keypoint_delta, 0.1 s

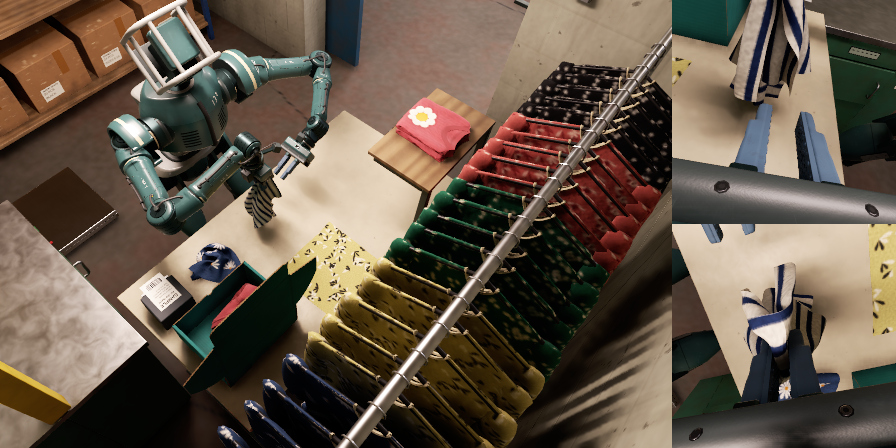R -205 1278 959, 8 99 7, 75 -2 -67, 10. L -153 1342 1059, -60 42 -68, -75 0 66, 22. Base. Camera 1501, 2 84 54, 100 -3 0

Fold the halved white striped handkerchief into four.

R500500500504500497496500503 L488503489500500501500500501 B500500500
